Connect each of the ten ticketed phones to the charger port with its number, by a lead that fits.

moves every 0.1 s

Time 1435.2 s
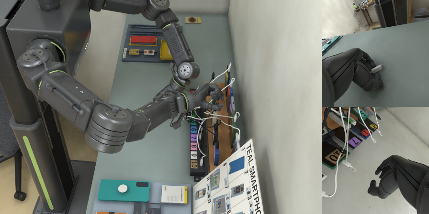C544 R553710472597514479521499598009t514524590i515555591m505536563r492534556l482533550e472665404 L501775534481596520573500568008t515475590i515446591m505464562r492466555l482467550e495693591

hold
Lt500496500i500505500
hold
hold
Li501504500
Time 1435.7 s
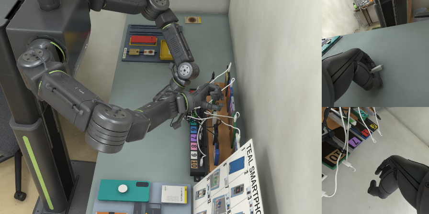C544 R553710472597514479521499598009t514524590i515555591m505536563r492534556l482533550e472665404 L501775534481596520573500568003t515472590i515450591m505464562r492466555l482467550e495693591

Li501504500
Lt499499500i500504500
Lt499497500i500504500
Lt500501500i499500500
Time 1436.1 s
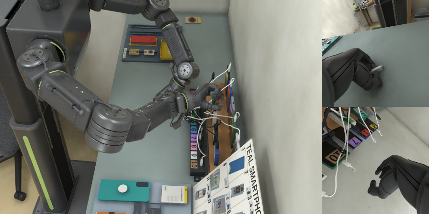C544 R553710472597514479521499598009t514524590i515555591m505536563r492534556l482533550e472665404 L501775534481596520573500568000t515471590i516453591m505464562r492466555l482467550e495693591

Lt500499499i500502499m500500499l501500499
Lt501496498i501504497m500500497r500500498l501500498
Li501504498
Li501504498m500500497r500500497l501500498
